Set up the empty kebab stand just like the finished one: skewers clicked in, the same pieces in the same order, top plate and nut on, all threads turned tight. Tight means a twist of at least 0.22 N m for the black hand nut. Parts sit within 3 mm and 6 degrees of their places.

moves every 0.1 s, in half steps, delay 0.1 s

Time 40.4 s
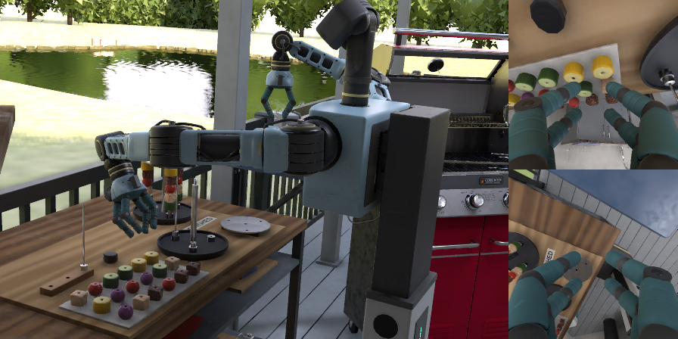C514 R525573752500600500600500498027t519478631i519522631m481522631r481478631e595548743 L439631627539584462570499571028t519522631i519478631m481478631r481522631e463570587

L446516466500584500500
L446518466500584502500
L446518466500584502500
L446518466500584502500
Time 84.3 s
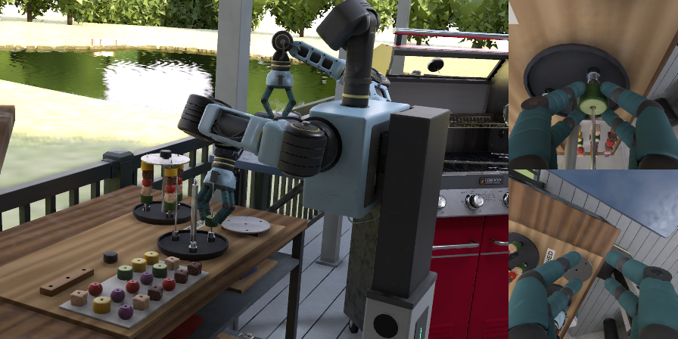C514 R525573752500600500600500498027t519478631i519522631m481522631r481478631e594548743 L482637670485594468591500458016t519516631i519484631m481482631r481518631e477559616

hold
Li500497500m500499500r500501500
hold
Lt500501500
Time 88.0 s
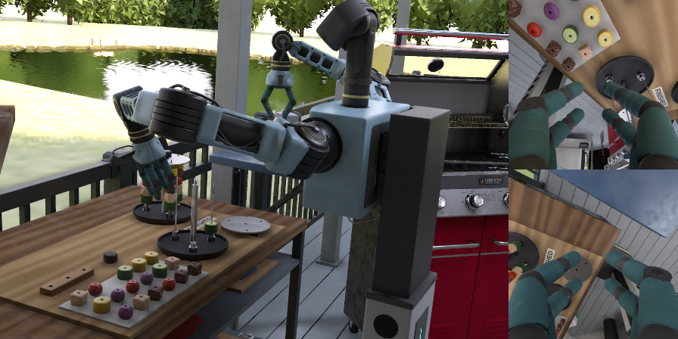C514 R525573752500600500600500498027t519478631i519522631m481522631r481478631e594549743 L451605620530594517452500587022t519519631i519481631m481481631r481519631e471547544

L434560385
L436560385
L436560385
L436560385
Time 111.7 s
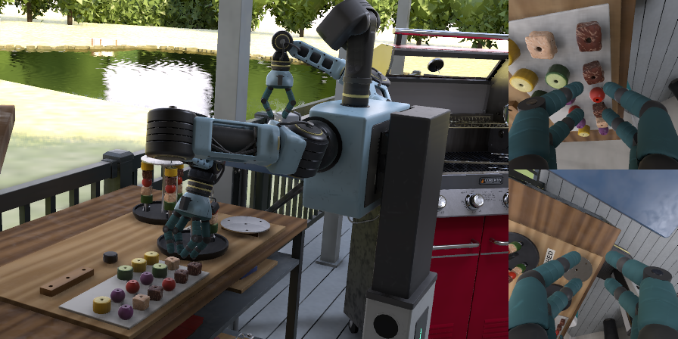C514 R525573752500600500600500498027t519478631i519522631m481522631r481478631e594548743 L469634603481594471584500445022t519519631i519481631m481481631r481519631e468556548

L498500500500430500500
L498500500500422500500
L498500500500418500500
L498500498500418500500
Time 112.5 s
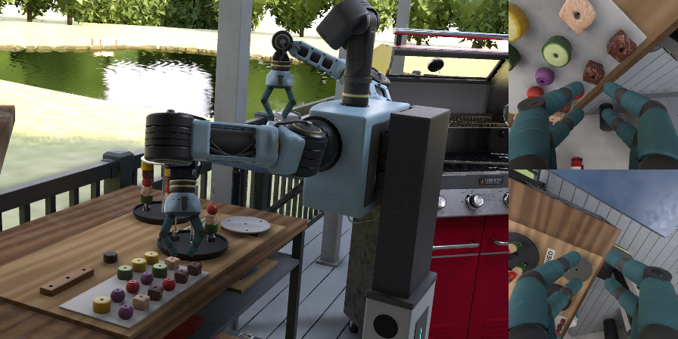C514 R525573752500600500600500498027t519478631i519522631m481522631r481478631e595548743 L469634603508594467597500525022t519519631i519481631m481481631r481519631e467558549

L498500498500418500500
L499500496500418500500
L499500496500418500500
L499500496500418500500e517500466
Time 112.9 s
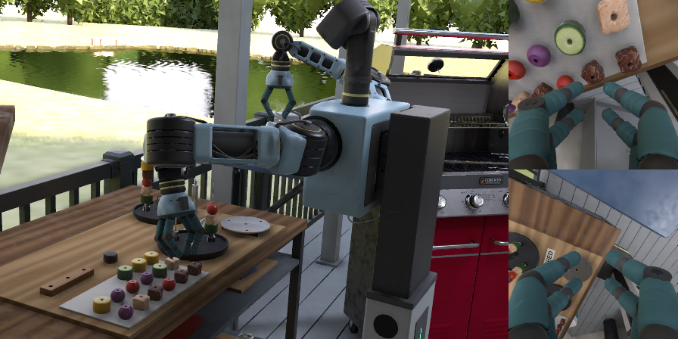C514 R525573752500600500600500498027t519478631i519522631m481522631r481478631e595548743 L469634603523594474575500566022t519519631i519481631m481481631r481519631e468559545

L499498496500418500500
L499498496500418502500
L501498496500418502500
L501500494500420500500
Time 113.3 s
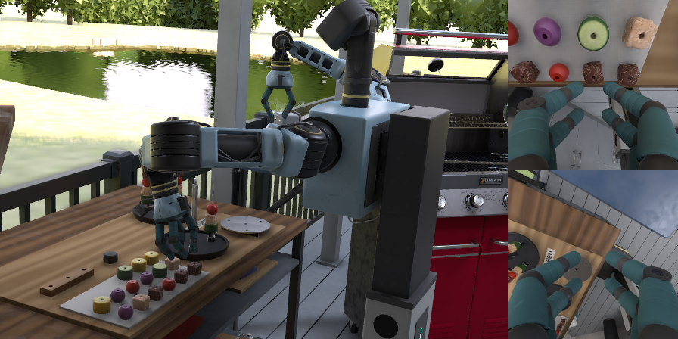C514 R525573752500600500600500498027t519478631i519522631m481522631r481478631e594548743 L468634603532594487538500593022t519519631i519481631m481481631r481519631e471560539

L501500496500424500500
L501500496500434500500
L500498498500450500500
L500498498502468500500
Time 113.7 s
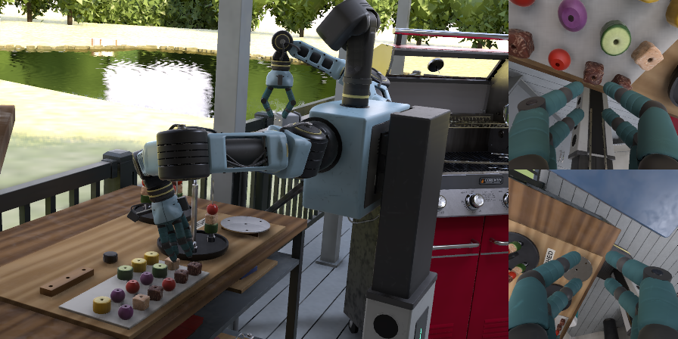C514 R525573752500600500600500498027t519478631i519522631m481522631r481478631e594548743 L468634602534594501495500600022t519519631i519481631m481481631r481519631e476562533

hold
L502500498
L502500498500500500500
hold
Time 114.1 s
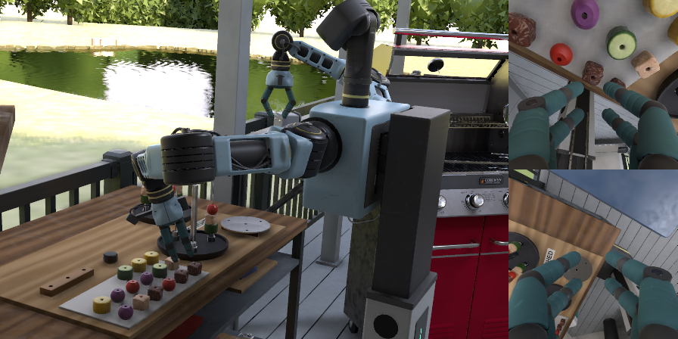C514 R525573752500600500600500498027t519478631i519522631m481522631r481478631e594548743 L468634602534594507481500598022t519519631i519481631m481481631r481519631e478563530

hold
L502504498500488500500
L502510498500476500500
L503518496500460500500
L503524494500450500500
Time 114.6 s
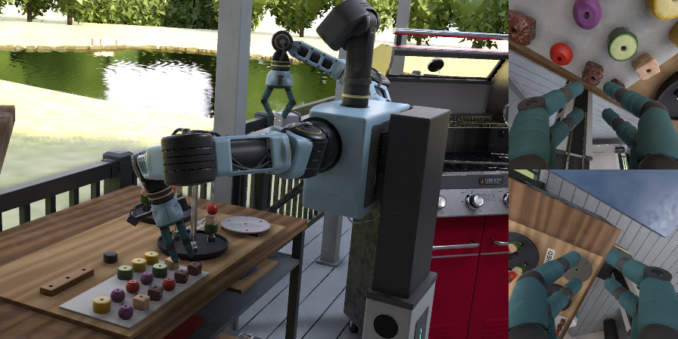C514 R525573752500600500600500498027t519478631i519522631m481522631r481478631e594548743 L468635603533594508476500597022t519519631i519481631m481481631r481519631e478563529

L503528494500442500500
L503528496500442500500
L503532496500450500500
L503536496500462500500t500495500i500505500m500505500r500495500
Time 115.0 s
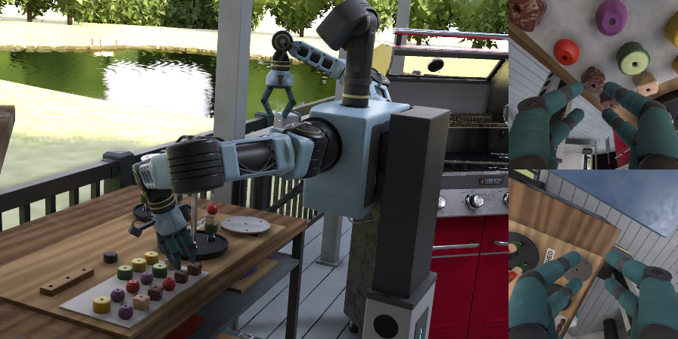C514 R525573752500600500600500498027t519478631i519522631m481522631r481478631e594548743 L468639602529594518448500586022t519519631i519481631m481481631r481519631e482565525

L501542496
L502544498t500495500i500505500m500505500r500495500
L500532500500496502500t500495500i500505500m500505500r500494500
L502518500t500495500i500505500m500505500r500495500
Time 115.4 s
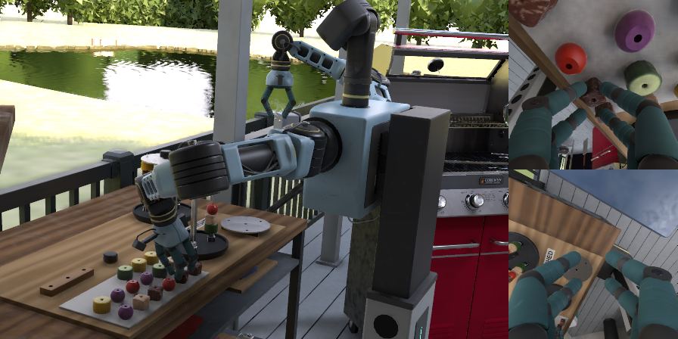C514 R525573752500600500600500498027t519478631i519522631m481522631r481478631e594548743 L468646602526594522435500576013t519514631i519486631m481485631r481515631e483567524

Lt500501500i500505500m500500499r500499500
Lt500498499i500504498m500505498r500496498
Lt500494497i500508496m500510496r500491496
Lt500491496i500511494m500514494r500487494
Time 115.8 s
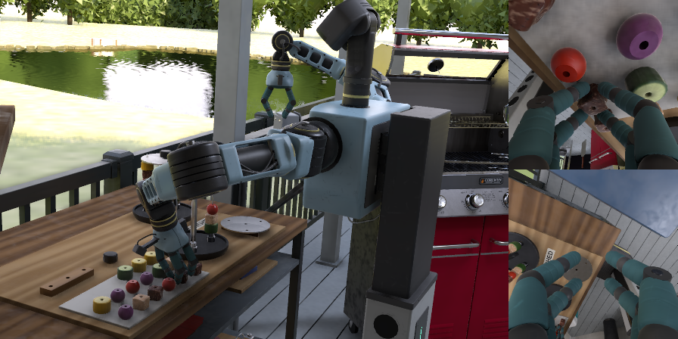C514 R525573752500600500600500498027t519478631i519522631m481522631r481478631e594548743 L468648602526594522434500575008t519513631i519489631m481487631r481512631e482567525

L502486498t500494497i500508496m500509496r500491496
L502458498t500496498i500506497m500507497r500492497
L501430504500506500500t500496499i500506498m500506498r500493497
L502414512500518500500i500506498r500494498e497482504
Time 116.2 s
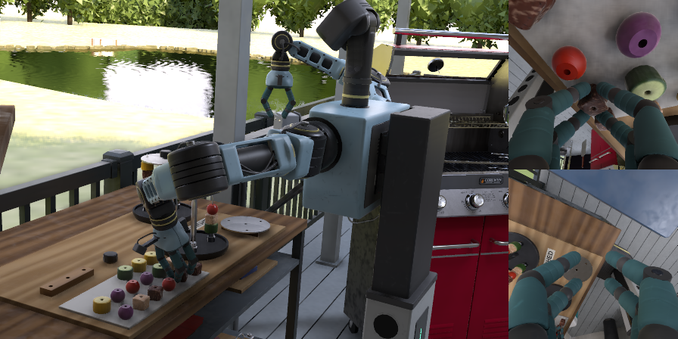C514 R524573752500600500600500498027t519478631i519522631m481522631r481478631e594548743 L468646602526594522434500575006t519511630i519489630m481489630r481511631e483567524

Re498496500 L507414523500536498500e479472521
L507420533500556498500
L506428539500572500500
L508432544500580500500
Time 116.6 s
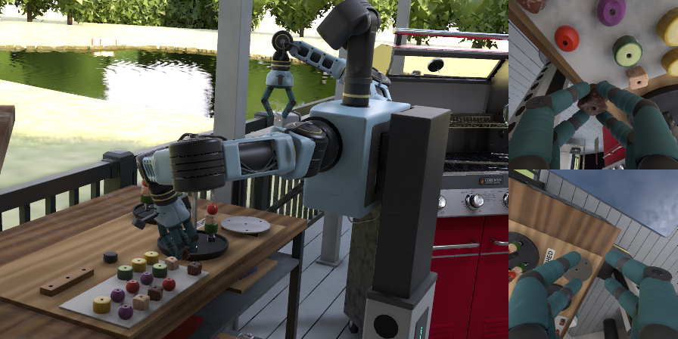C514 R525573752500600500600500498027t519478631i519522631m481522631r481478631e594548743 L469633605529594518447500585006t519511630i519489630m481488630r481511631e481563526

L509434546500582500500
L511434548500582500500
L511434548500582500500t499497499m500506498
L511434548500582498500e461460587
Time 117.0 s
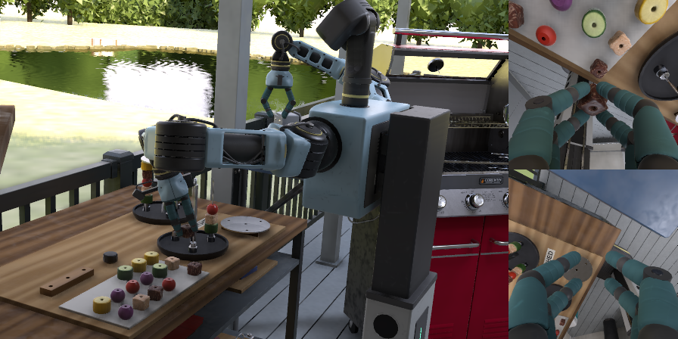C514 R525573752500600500600500498027t519478631i519522631m481522631r481478631e594548743 L470622612534594503490500600006t519511630i519489631m481488630r481511631e473558537

L513436548500582498500e467460588
L513436550500582498500e473460589
L513440550500582500500e479464588
L513444550500582500500e485466589
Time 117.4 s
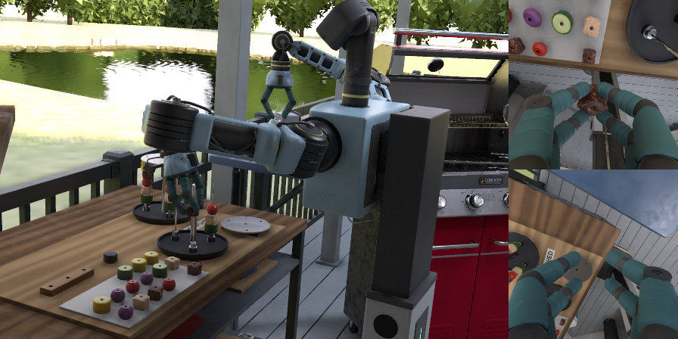C514 R525573752500600500600500498027t519478631i519522631m481522631r481478631e595548743 L472611620532594487536500593006t519511631i519489630m481488631r481511631e467551552

L514450553500582500500
L514456557500584500500
L515464561502592500500
L517470563502602498500e502480595
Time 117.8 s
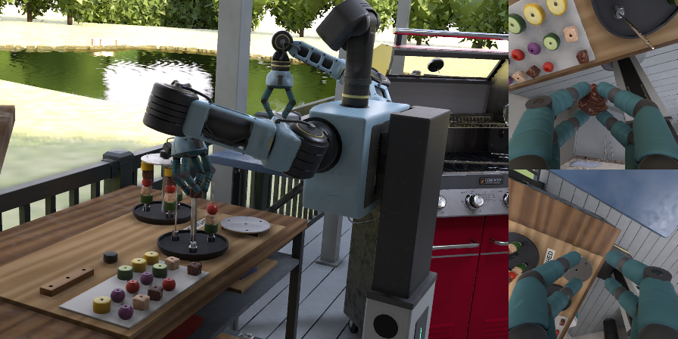C514 R525573752500600500600500498027t519478631i519522631m481522631r481478631e595548743 L473602629523594474575501567006t519511631i519489630m481488631r481511631e465546566

L519478565500610498500e512468595
L519484565500616500500e523456592
L518490567500618500500e530454585
L518494569502618500500e527468575
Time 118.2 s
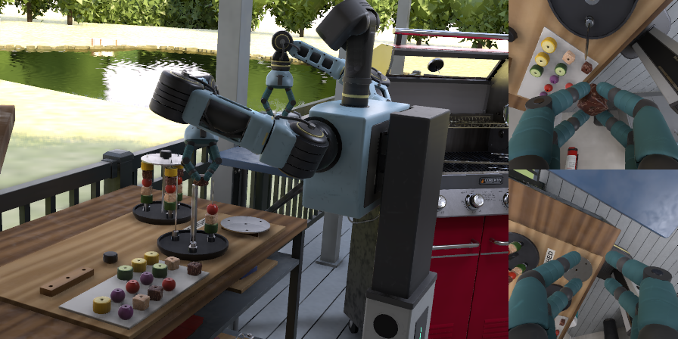C514 R525573752500600500600500498027t519478631i519522631m481522631r481478631e595548743 L476598639505594466599500513006t519511631i519489630m481488631r481511631e467541582

L518496571502616500500e523484566
L518498571502616500500e518496555
L519502574500614500500e516502553
L521506580500608500500e517506551
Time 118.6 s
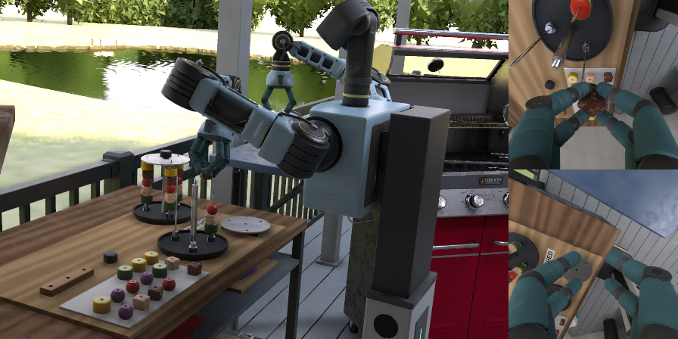C514 R525573752500600500600500498027t519478631i519522631m481522631r481478631e595548743 L478598652482594470586500449006t519511631i519489630m481488631r481511631e471537593

L521508580500592500500
L517508573502570500500
L512506554502544500500
L507504531502524498500
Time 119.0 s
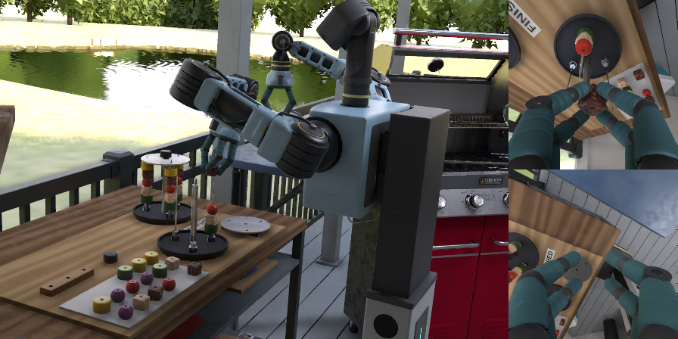C514 R525573752500600500600500498027t519478631i519522631m481522631r481478631e595548743 L481599665469594483547499412006t519511631i519489631m481488631r481511631e474538602

hold
hold
hold
hold
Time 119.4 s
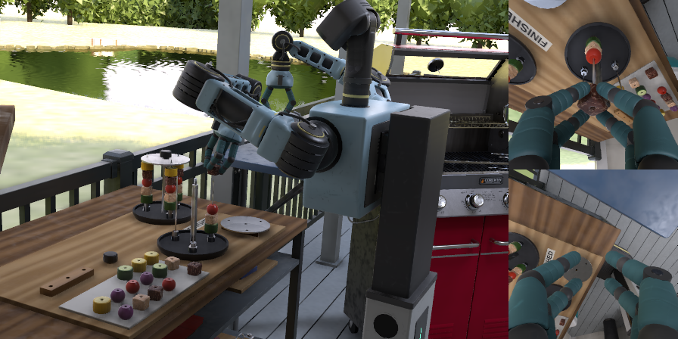C514 R525573752500600500600500498027t519478631i519522631m481522631r481478631e595548743 L482599669469594487537500407006t519511631i519489631m481488631r481511631e475539604

hold
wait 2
L501498494
hold
hold
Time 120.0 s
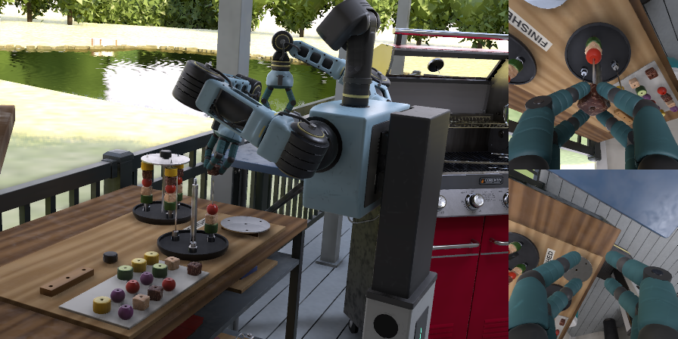C514 R525573752500600500600500498027t519478631i519522631m481522631r481478631e595548743 L482599669469594487537500407006t519511631i519489631m481488631r481511631e475539604

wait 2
L501504496
L503512496
L503528496
L501546496
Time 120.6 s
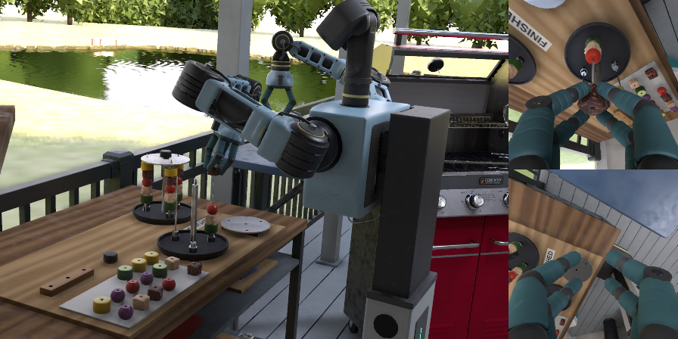C514 R525573752500600500600500498027t519478631i519522631m481522631r481478631e595548743 L482600669469594487537500407006t519511631i519489631m481488631r481511631e474539604

L501570496
L501590496t500497499i500504499m500504499r500495498
L501590496t500499500i500501500m500501500r500498500
L501578496t500501500i500499500m500499500r500501500
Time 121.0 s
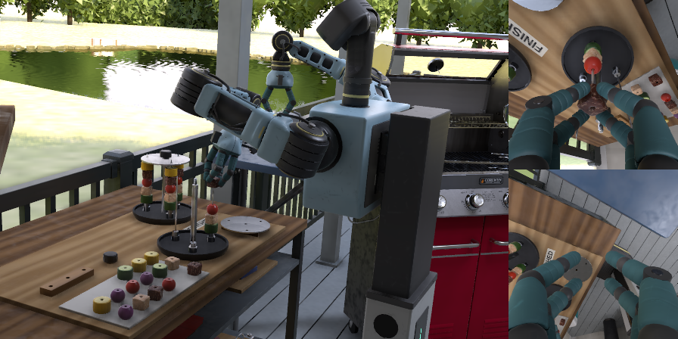C514 R525573752500600500600500498027t519478631i519522631m481522631r481478631e595548743 L482610669469594487537500407006t519511631i519489631m481488631r481511631e473544605

L503550496t500503500i500497500m500497500r500503500
Lt500505500i500496500m500496500r500505500
L503508496
Lm500499500
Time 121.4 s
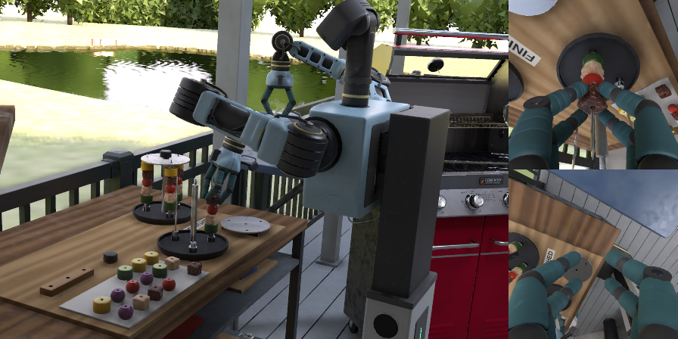C514 R525573752500600500600500498027t519478631i519522631m481522631r481478631e595548743 L482620669469594487538500407012t519514631i519486631m481485631r481514631e473548607

Lm500499500
Lt500501500i500499500r500501500
L500484498i500499500m500499500
L500456498i500499500
L501422496i500499500
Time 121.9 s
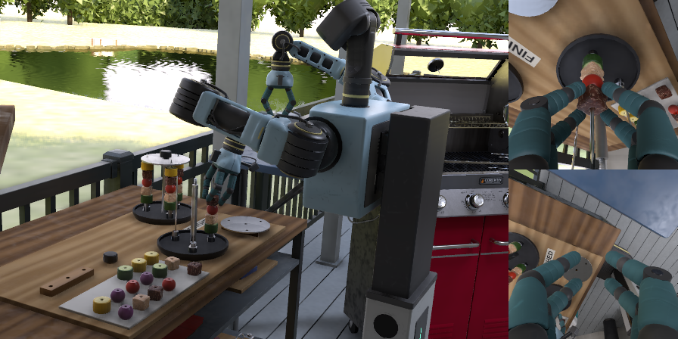C514 R525573752500600500600500498027t519478631i519522631m481522631r481478631e595548743 L482620669469594487537500407018t519517631i519484631m481483631r481517631e473548607

L501392494
L492388475500492500500t500506500i500493500m500494500r500506500
L476408444500478500500e495454449
L463440412498464500500t500505500i500495500
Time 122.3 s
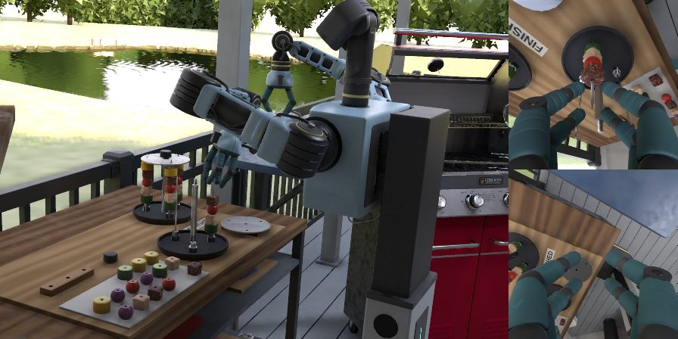C514 R525573752500600500600500498027t519478631i519522631m481522631r481478631e595548743 L482606668469594487538500407021t519519631i519482631m481482631r481518631e473542604

L450470387498456500500r500503500
L446490375498450500500
L443500368498448502500m500499500
L445504368498446502500
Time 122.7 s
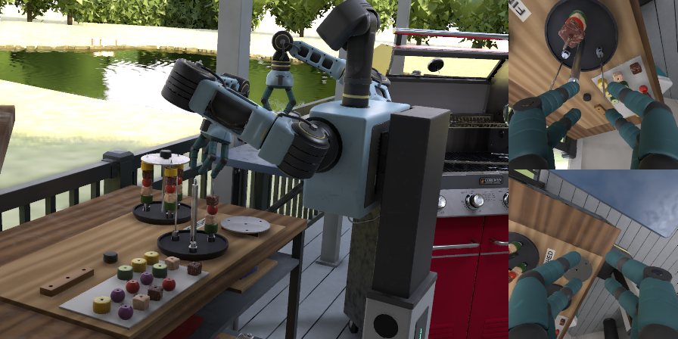C514 R525573752500600500600500498027t519478631i519522631m481522631r481478631e594548743 L474598653472594481557500418031t519523631i519477631m481477631r481523631e470538590

L445504368498446500500
L445506368498446500500e497512386
L444512370500446500500
L444520370498454500500
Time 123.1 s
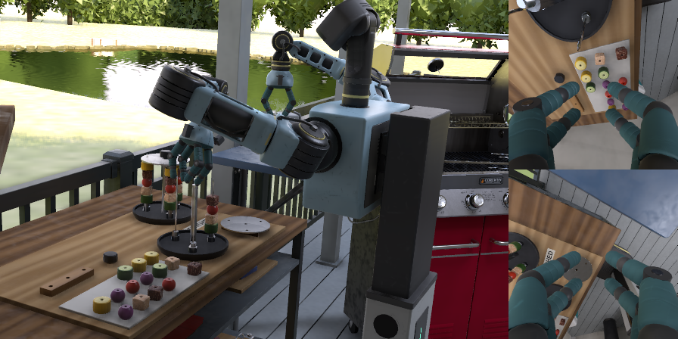C514 R525573752500600500600500498027t519478631i519522631m481522631r481478631e595548743 L465599632479594474578500438031t519523631i519477631m481476631r481524631e467540571

L446532371498466500500
L448544375498480502500
L449556377
L451564382
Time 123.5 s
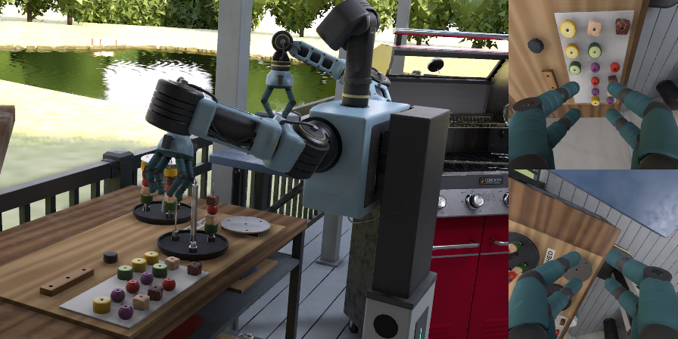C514 R525573752500600500600500498027t519478631i519522631m481522631r481478631e595548743 L456603612485594470590500456031t519523631i519477631m481476631r481524631e469545552

L452568384498498500500e538546409
L454570386
L454570386
L454572386
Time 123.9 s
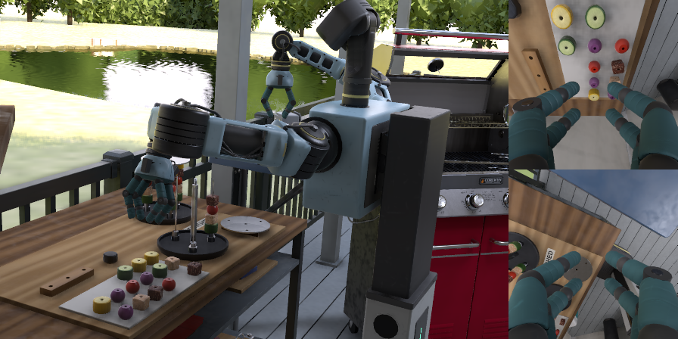C514 R525573752500600500600500498027t519478631i519522631m481522631r481478631e595548743 L447613593486594469591500458031t519523631i519477631m481476631r481524631e474553536

L454572384
L454570386
L456570388
L460562401
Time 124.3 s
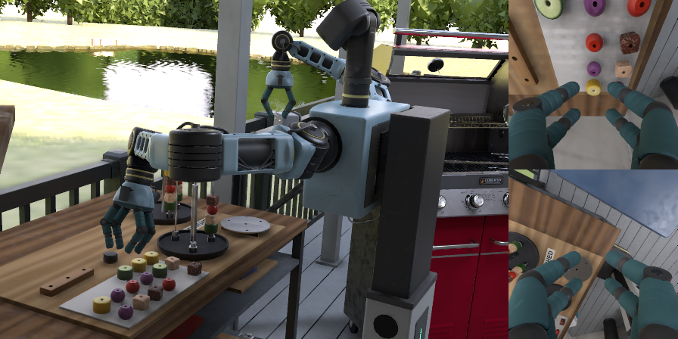C514 R525573752500600500600500498027t519478631i519522631m481522631r481478631e595548743 L439625576486594469591499458031t519523631i519477631m481476631r481524631e482561525

L470550419
L480534442
L489520468
L496508485
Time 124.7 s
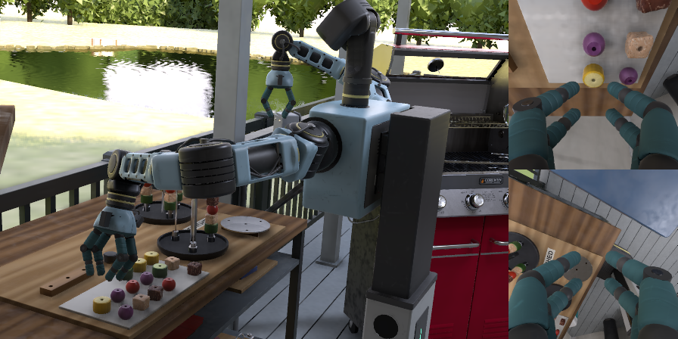C514 R525573752500600500600500498027t519478631i519522631m481522631r481478631e594548743 L433633562486594469591499458031t519523631i519477631m481476631r481524631e487565520

hold
hold
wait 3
L504500503
hold
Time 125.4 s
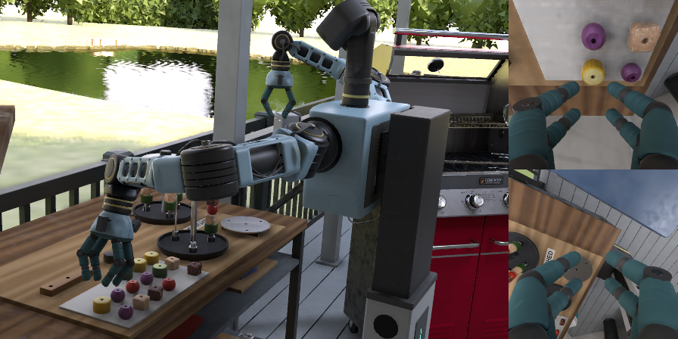C514 R525573752500600500600500498027t519478631i519522631m481522631r481478631e594548743 L432634560486594469591500458031t519523631i519477631m481476631r481524631e488566520

hold
L502498500
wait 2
L502518498
L502536500
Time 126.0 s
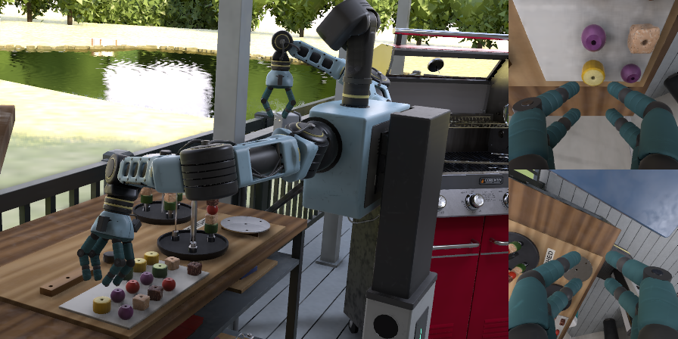C514 R525573752500600500600500498027t519478631i519522631m481522631r481478631e594548743 L432634560486594469591500458031t519523631i519477631m481476631r481524631e488566520

L502554500
L502560500t500495500i500505500m500505500r500494500
L502556498
L502548498t500495500i500505500m500505500r500494500
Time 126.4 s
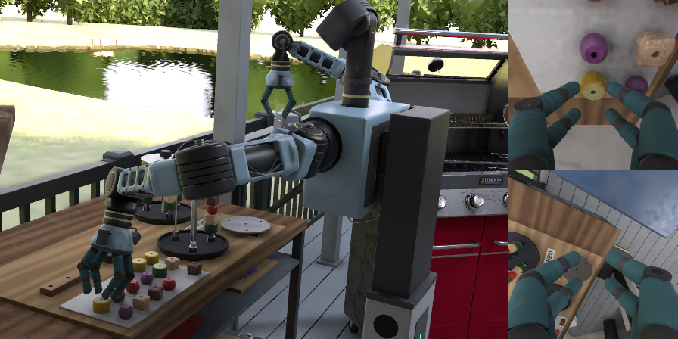C514 R525573752500600500600500498027t519478631i519522631m481522631r481478631e594548743 L432643560486594468591499458026t519521631i519479631m481478631r481521631e486566521

L502530498t500495500i500506500m500505500r500494500
Lt500495500i500505500m500505500r500494500
Lt500499500i500502499m500502499r500497499
Lt500497498i500507497m500507497r500492496
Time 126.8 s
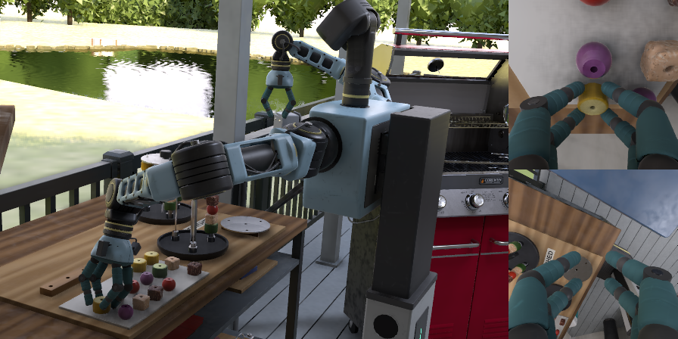C514 R525573752500600500600500498027t519478631i519522631m481522631r481478631e594548743 L433648560486594469591500458018t519516631i519482632m481482632r481517632e485566523

Lt500494497i500512495m500512495r500487495
Lt500493497i500514495m500514495r500486495
L502486500t500494498i500511496m500511496r500488496
L502458500t500496499i500509497m500509497r500490496
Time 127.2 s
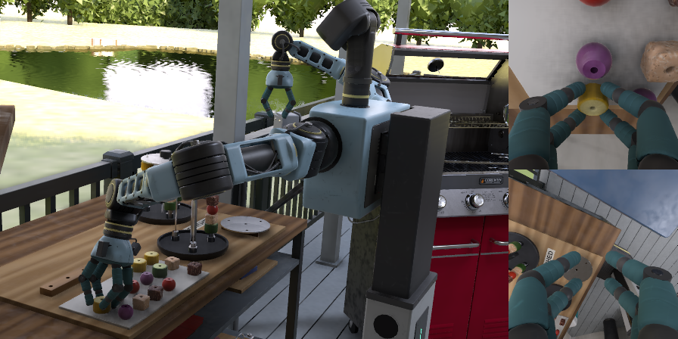C514 R525573752500600500600500498027t519478631i519522631m481522631r481478631e594548743 L432648560486594469591500458016t519516630i519484631m481483631r481516631e485566523

L506428511r500491497
L516406529i500508498m500508498
L528402555t499496499i500507498m500507498r500491497
L537406580r500492497
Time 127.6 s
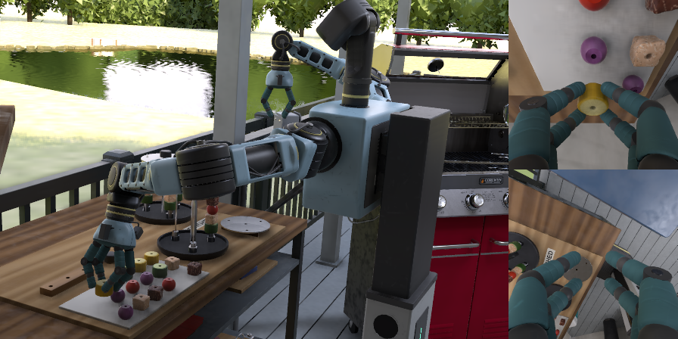C514 R525573752500600500600500498027t519478631i519522631m481522631r481478631e594548743 L434637563485594469590500457016t519516630i519483631m481483631r481516631e486566521

L544416599500500500500t500497499
L548420610
L552422613
L552422613m500507498
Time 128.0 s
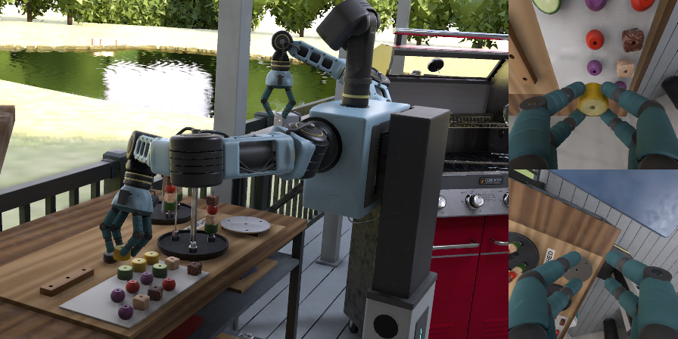C514 R525573752500600500600500498027t519478631i519522631m481522631r481478631e594548743 L441623579485594469590500457017t519516630i519483631m481483631r481516631e482562525

L552422613
L552422613
L554424615
L554426615
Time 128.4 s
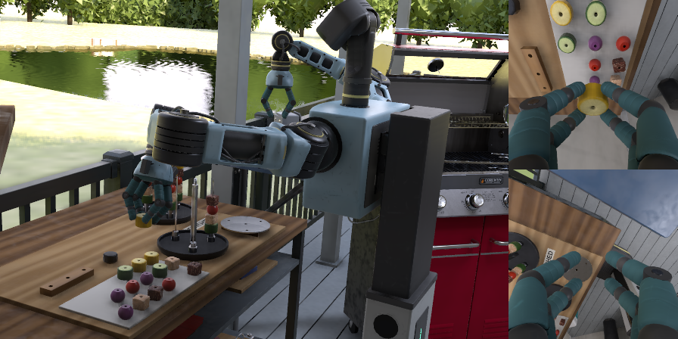C514 R525573752500600500600500498027t519478631i519522631m481522631r481478631e594548743 L449611597485594469590500457017t519516630i519483631m481483631r481516631e473556537

L555434619e465444612
L557444622e476434620
L558458626e485436627
L560472628
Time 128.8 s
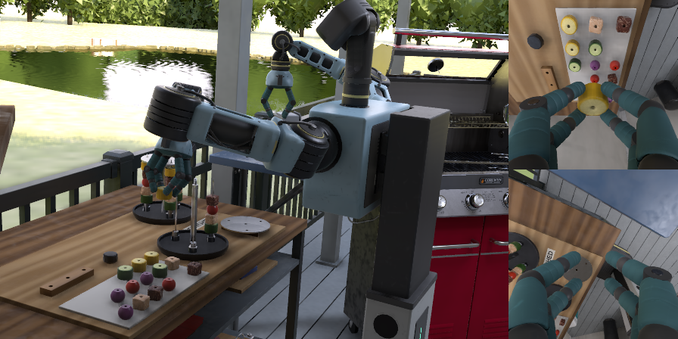C514 R525573752500600500600500498027t519478631i519522631m481522631r481478631e595548743 L457600616485594469590500457017t519516630i519483631m481483631r481516631e467547554

L561486632
L561494632e510470639
L561500632e523470643
L561500632e532478638
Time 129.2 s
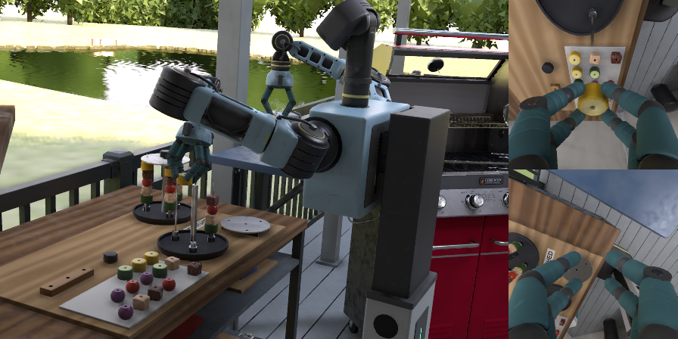C514 R525573752500600500600500498027t519478631i519522631m481522631r481478631e595548743 L467598638485594468591500457017t519516630i519483631m481483631r481516631e467540576

L562502630e538494637
L560506628
L554510613
L543510591
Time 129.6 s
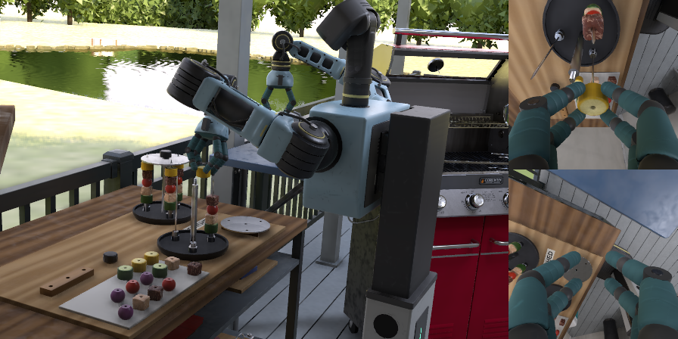C514 R525573752500600500600500498027t519478631i519522631m481522631r481478631e595548743 L477598659485594468591500458017t519516630i519483631m481483631r481516631e473538598

L531508563
hold
hold
hold
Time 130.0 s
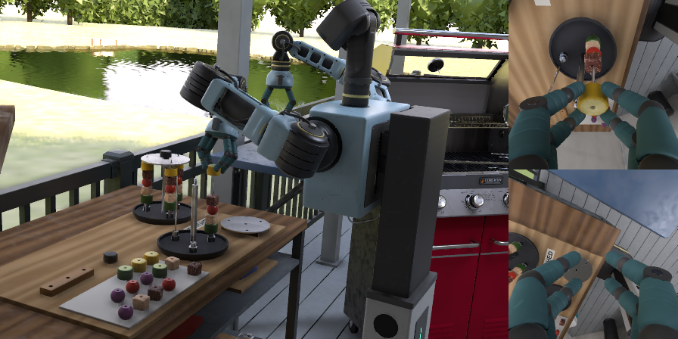C514 R525573752500600500600500498027t519478631i519522631m481522631r481478631e595548743 L482599669485594468591500458017t519516630i519483631m481483631r481516631e478540611

L502498498
hold
hold
L502504498
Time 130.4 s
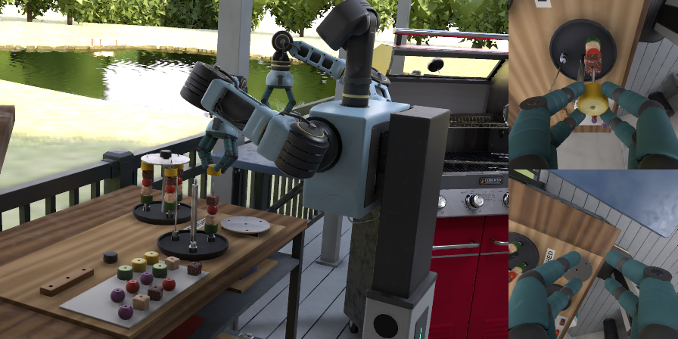C514 R525573752500600500600500498027t519478631i519522631m481522631r481478631e595548743 L482599670485594469590500457017t519516630i519483631m481483631r481516631e478540611

L500510498
L501522496
L501534496
L501548496
